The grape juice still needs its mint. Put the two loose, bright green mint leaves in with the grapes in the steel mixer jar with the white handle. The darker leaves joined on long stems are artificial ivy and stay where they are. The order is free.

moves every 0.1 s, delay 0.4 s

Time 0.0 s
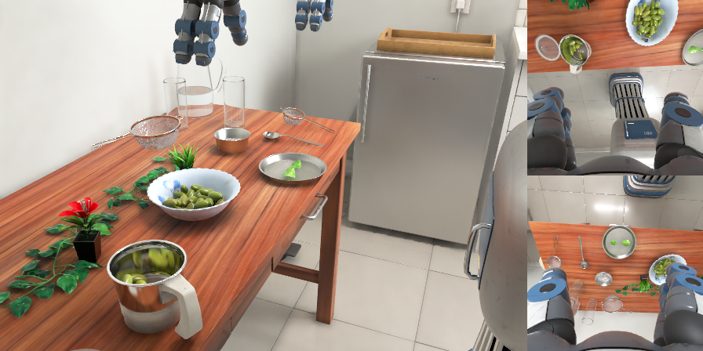C526 R529537525500600500461500408115t500428616i515570617m485570617e597467490 L483532429500600500539500592115t500572616i515429617m485429617e545467385

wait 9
R500501500500501500500 L501500497
R499509500500506500500t500505500i500494500m500494500 L504500486500499500500
R498519501500513500500t500511500i500488500m500488500 L507499471500497500500
R498527501500518500500t500511500 L510499457500496500500
R497532501500521500500t500510499i500490499m500490499 L512499447500495500500
R495538501500523500500t500510499i500490499m500490499 L514499442500495500500
R495542503500525500500t500511500i500489500m500489500 L515499440500494500500
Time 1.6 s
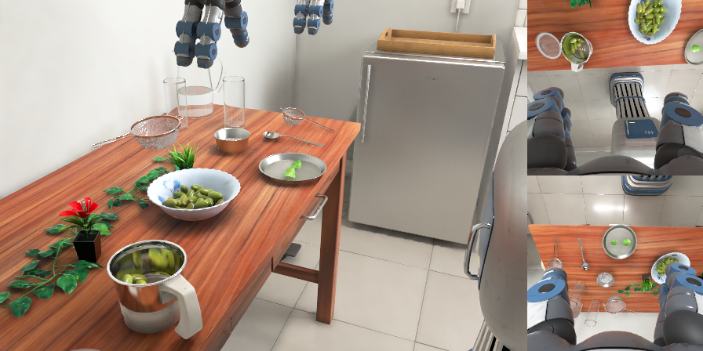C526 R528540525500600500455500411115t500430616i515568618m485568618e596468490 L484532425500600500538500592115t500572616i515429617m485429617e546466383

R495544503500526501500t500511499i500488498m500488498 L515500439500494500500
R495544503501527501500t500512497i500488496m500488496 L514500439500494500500
R495544503501528500500t500512495i500488494m500488494 L515499440500494500500
R494544502500529500500t500513492i500487493m500487493 L514499440499494500500
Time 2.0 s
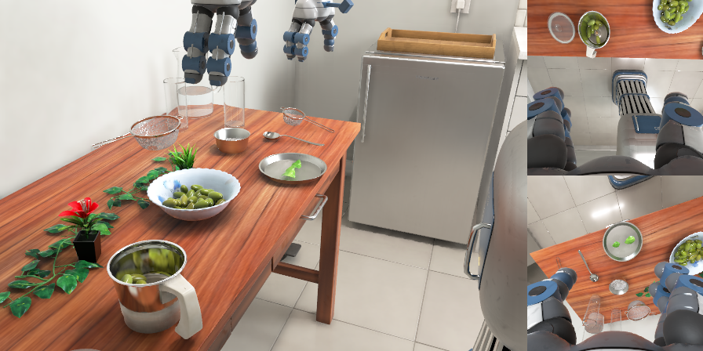C526 R526555525501600500428500430089t500443616i515555617m485555617e591473491 L489532401500600500531500595115t500572616i515429617m485429617e553457369

R495544502500529501500t500512494i500487495m500487495 L514499443499495499500
R495544503501528501500t500506498i500497499m500497499 L512499448500495499500
R495544503500527500500t500503499i500497499m500497499 L510500457500496500500
R495542502500526500500t500501499i500497499m500497499 L508500468500497500500
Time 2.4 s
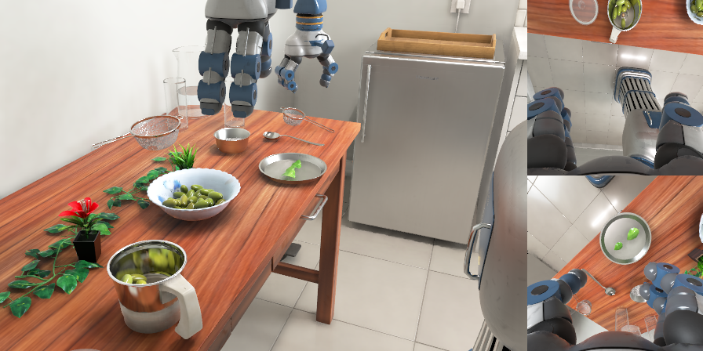C526 R524575527500600500406500466062t500456613i515541613m485541613e583482492 L494532375499600501522500598115t500572616i515429617m485429617e563451354

R495538503500524500500t500503499i500497499m500497499 L504499484
R496532502500521501500i500496499m500496499 L502499496499499500500
R497526502501518501500t500504498i500498499m500498499
R498519501501515500500t500508497i500494498m500494498 L500500500
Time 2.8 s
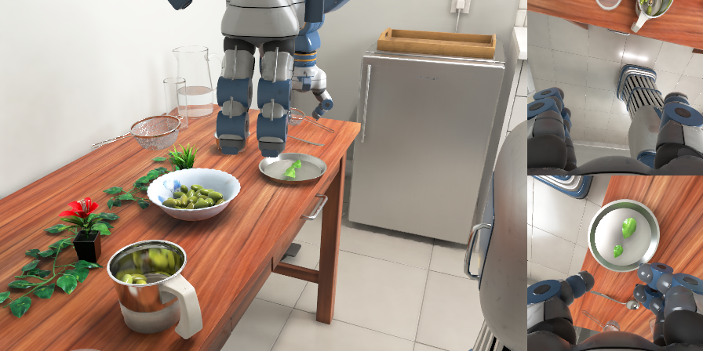C526 R522594528500600500400500508047t500465609i515534610m485534610e576495493 L499532354500600501516500599115t500572616i515429617m485429617e570449345

R499510500500509500500t500502500i500499500m500499500
R500503500t500504499i500497499m500497499
Rt500498501i500501501m500501501
hold
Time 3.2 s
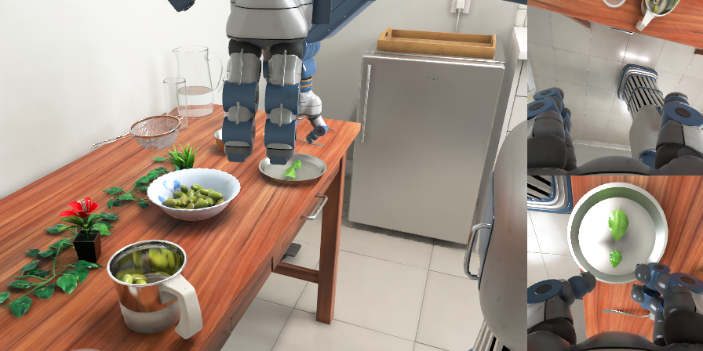C526 R520607529500600500407500536041t500467608i515531609m485531609e572508492 L500532351499600500514500599115t500572616i515429617m485429617e571449344

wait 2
R500509500
R500518500
R501523500500499500500
R500521500
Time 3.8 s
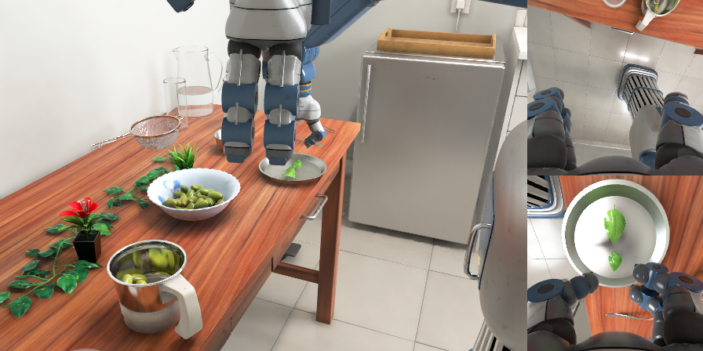C526 R520609529500600500410500543037t500470607i515529609m485529609e571510492 L499532351500600500514500599115t500572616i515429617m485429617e571449344

R500518500
R500515500
R500512500
R500510500t500502500i500497500m500497500
